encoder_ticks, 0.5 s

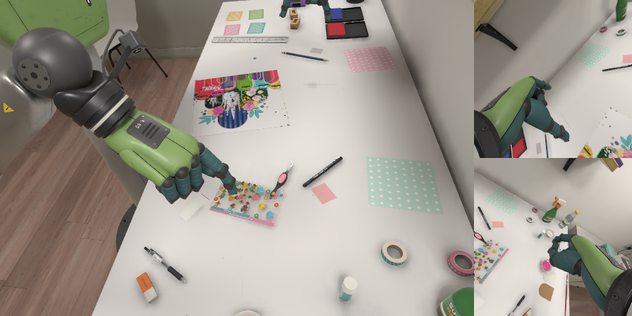R joints 48 30 -33 100 37 -89 24, 616 -177 278, 0 0 -100, 98 21 0, 0, tips 33 80 95, 29 110 121, 5 39 68, -10 37 60, -22 37 58. L joints 23 49 -5 116 38 -94 32, 521 384 278, 0 0 -100, -98 -21 0, 72, tips 15 12 123, 16 -105 124, 6 -43 74, -10 -40 67, -22 -39 60. Camera 858 -326 621, -46 49 -74, 81 57 -12
2596,2387,1668,3186,2474,1036,2322,0,33,80,95,29,110,121,5,39,68,-10,37,60,-22,37,58,2313,2603,1992,3364,2486,981,2409,72,15,12,123,16,-105,124,6,-43,74,-10,-40,67,-22,-39,60

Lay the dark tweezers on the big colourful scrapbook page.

2537,2397,1664,3196,2475,1124,2279,0,33,78,95,28,110,121,5,40,64,-10,37,60,-22,37,55,2331,2539,1905,3354,2416,1003,2429,49,15,-4,124,15,-88,121,6,-43,74,-10,-40,66,-22,-39,60
